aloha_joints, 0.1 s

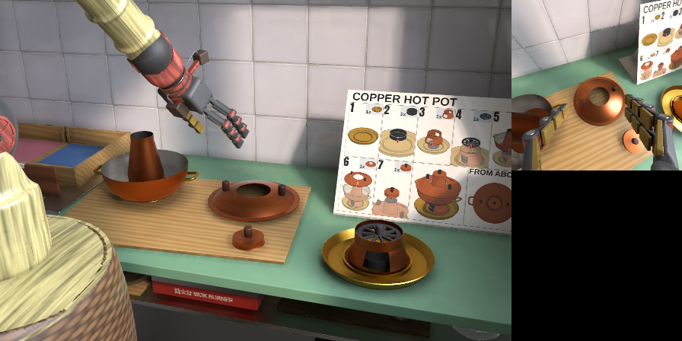R joints 8 -33 89 78 127 -10 62, 612 -121 998, 61 -23 -76, -34 -94 1, 108. Torso joints 257. Camera -525 -562 1419, 88 28 -39, 29 -96 -3
[0.142, -0.582, 1.562, 1.353, 2.213, -0.175, 1.074, 0.82, 0.257]

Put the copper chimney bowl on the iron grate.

[0.016, -0.546, 1.558, 1.308, 2.143, -0.239, 1.224, 0.82, 0.258]
